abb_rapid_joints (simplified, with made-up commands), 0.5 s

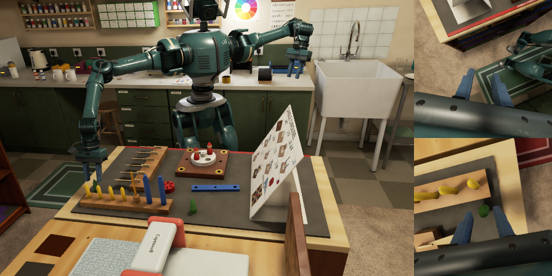R joints 90 90 -121 69 -83 47 19, 342 -702 79, 20 -17 -97, -64 -77 0, 38. L joints 131 71 -119 114 -64 79 -35, 400 272 330, 8 -31 -95, -97 -26 0, 32. Torso joints 453. Base. Camera 1396 -754 734, -78 42 -47, 50 87 -5
T_ROB_R: MoveAbsJ [90.0,90.1,-120.6,68.6,-83.3,47.4,18.7], v10, fine, tool0;
T_ROB_R: g_MoveTo 38.2;
T_ROB_L: MoveAbsJ [131.1,71.0,-118.6,114.4,-63.7,79.3,-35.0], v10, fine, tool0;
T_ROB_L: g_MoveTo 32.2;
Set_torso [453.3];
Set_base [0.0,0.0,0.0];

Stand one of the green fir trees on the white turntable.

T_ROB_R: MoveAbsJ [83.0,85.0,-124.2,64.0,-75.0,38.8,16.1], v100, fine, tool0;
Set_base [0.0,-0.1,0.0];
